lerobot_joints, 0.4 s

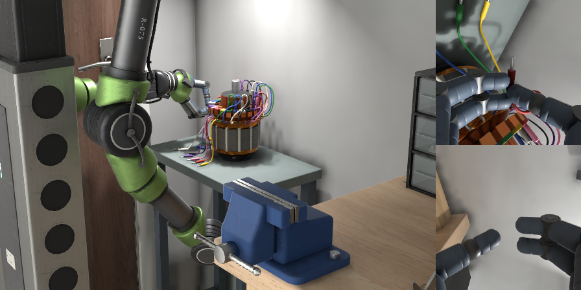R joints 4 -22 62 -141 -57 66, 390 -283 -1, 100 7 0, -7 100 1, 14, tips 0 -16 130, 12 15 131, -12 15 131. L joints 17 -19 104 98 -11 104, 530 283 113, 75 -17 -64, 65 38 66, 0, tips 0 8 128, 12 -8 131, -12 -3 131. Torso joints 665. Base. Camera -619 -1353 672, 55 77 -32, 81 -59 -1
{"right_j1.pos": 4.4, "right_j2.pos": -22.3, "right_j3.pos": 62.1, "right_j4.pos": -141.0, "right_j5.pos": -56.8, "right_j6.pos": 66.4, "right_grip.pos": 11, "right_thumb_x.pos": 0.0, "right_thumb_y.pos": -16.3, "right_thumb_z.pos": 129.9, "right_index_x.pos": 11.5, "right_index_y.pos": 15.4, "right_index_z.pos": 130.7, "right_middle_x.pos": -11.5, "right_middle_y.pos": 15.1, "right_middle_z.pos": 130.6, "left_j1.pos": 17.3, "left_j2.pos": -19.4, "left_j3.pos": 103.7, "left_j4.pos": 98.3, "left_j5.pos": -10.9, "left_j6.pos": 104.3, "left_grip.pos": 0, "left_thumb_x.pos": 0.0, "left_thumb_y.pos": 7.9, "left_thumb_z.pos": 128.4, "left_index_x.pos": 11.5, "left_index_y.pos": -7.6, "left_index_z.pos": 130.8, "left_middle_x.pos": -11.5, "left_middle_y.pos": -3.3, "left_middle_z.pos": 130.7, "t1.pos": 665.4, "forward.pos": 0.0, "left.pos": 0.0, "turn_left.pos": 0.0}

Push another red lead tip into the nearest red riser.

{"right_j1.pos": 4.4, "right_j2.pos": -22.3, "right_j3.pos": 62.1, "right_j4.pos": -141.0, "right_j5.pos": -56.8, "right_j6.pos": 66.4, "right_grip.pos": 11, "right_thumb_x.pos": 0.0, "right_thumb_y.pos": -16.2, "right_thumb_z.pos": 130.0, "right_index_x.pos": 11.5, "right_index_y.pos": 15.3, "right_index_z.pos": 130.8, "right_middle_x.pos": -11.5, "right_middle_y.pos": 15.2, "right_middle_z.pos": 130.7, "left_j1.pos": 29.1, "left_j2.pos": -18.3, "left_j3.pos": 97.9, "left_j4.pos": 104.5, "left_j5.pos": -28.9, "left_j6.pos": 123.9, "left_grip.pos": 0, "left_thumb_x.pos": 0.0, "left_thumb_y.pos": -5.1, "left_thumb_z.pos": 119.4, "left_index_x.pos": 11.5, "left_index_y.pos": 3.3, "left_index_z.pos": 123.8, "left_middle_x.pos": -11.5, "left_middle_y.pos": 6.6, "left_middle_z.pos": 123.8, "t1.pos": 665.4, "forward.pos": -0.1, "left.pos": 0.0, "turn_left.pos": 0.0}
